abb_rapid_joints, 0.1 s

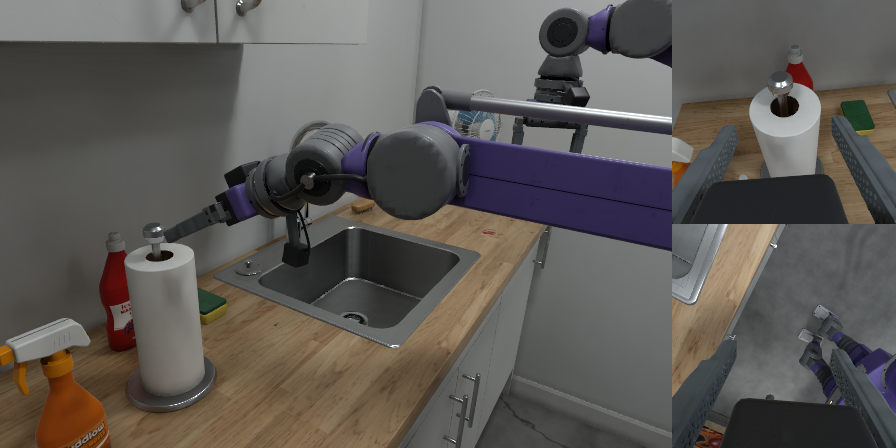R joints 5 0 63 1 84 61, 396 -207 330, 0 0 -100, -91 -41 0, 78. L joints 5 21 83 12 25 -14, 742 227 312, 87 0 -49, 0 -100 0, 78. Torso joints 316. Camera 264 631 553, 50 -78 -37, -84 -55 3
T_ROB_R: MoveAbsJ [4.7,0.2,63.3,0.6,84.3,61.1], vmax, fine, tool0;
T_ROB_R: g_MoveTo 78.0;
T_ROB_L: MoveAbsJ [5.4,21.1,82.6,12.3,24.6,-13.7], vmax, fine, tool0;
T_ROB_L: g_MoveTo 78.5;
Set_torso [316.0];

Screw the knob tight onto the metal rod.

T_ROB_R: MoveAbsJ [4.7,0.3,63.3,0.6,84.2,61.2], vmax, fine, tool0;
T_ROB_L: MoveAbsJ [5.5,15.2,83.1,12.5,24.8,-13.9], vmax, fine, tool0;
